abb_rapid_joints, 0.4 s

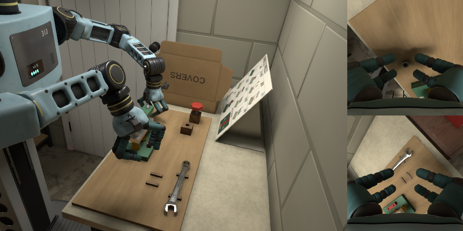R joints 92 55 -95 126 -120 84 40, 481 -189 1020, 47 -11 -88, -75 -58 -33, 36, tips 19 -26 111, 19 26 110, -19 26 111, -19 -26 111. L joints 59 58 -76 111 -110 84 16, 427 231 883, 0 0 -100, 81 -59 0, 30, tips 19 23 109, 19 -23 109, -19 -24 109, -19 24 109. Torso joints 740. Base. Camera 563 -669 1443, -4 85 -52, 99 9 7
T_ROB_R: MoveAbsJ [92.1,54.9,-95.0,126.3,-119.8,84.3,39.5], vmax, fine, tool0;
T_ROB_R: g_MoveTo 36.3;
T_ROB_R: Set_thumb [18.6,-26.4,110.7];
T_ROB_R: Set_index [18.6,26.1,110.4];
T_ROB_R: Set_middle [-18.6,26.2,110.5];
T_ROB_R: Set_ring [-18.6,-26.3,110.6];
T_ROB_L: MoveAbsJ [58.8,57.7,-76.1,110.9,-109.7,83.6,16.0], vmax, fine, tool0;
T_ROB_L: g_MoveTo 29.7;
T_ROB_L: Set_thumb [18.6,23.2,109.0];
T_ROB_L: Set_index [18.6,-22.7,108.8];
T_ROB_L: Set_middle [-18.6,-23.7,109.2];
T_ROB_L: Set_ring [-18.6,23.6,108.9];
Set_torso [739.6];
Set_base [0.0,0.0,0.0];

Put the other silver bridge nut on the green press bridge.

T_ROB_R: MoveAbsJ [89.3,73.0,-106.4,128.5,-150.0,62.1,-3.7], vmax, fine, tool0;
T_ROB_R: g_MoveTo 36.0;
T_ROB_R: Set_thumb [18.6,-26.0,111.1];
T_ROB_R: Set_index [18.6,26.3,110.3];
T_ROB_R: Set_middle [-18.6,26.3,110.4];
T_ROB_R: Set_ring [-18.6,-26.6,111.3];
T_ROB_L: MoveAbsJ [58.9,57.7,-76.1,110.8,-109.7,83.7,16.0], vmax, fine, tool0;
T_ROB_L: g_MoveTo 29.3;
T_ROB_L: Set_thumb [18.6,22.4,108.7];
T_ROB_L: Set_index [18.6,-22.7,108.7];
T_ROB_L: Set_middle [-18.6,-23.5,109.1];
T_ROB_L: Set_ring [-18.6,23.4,108.9];
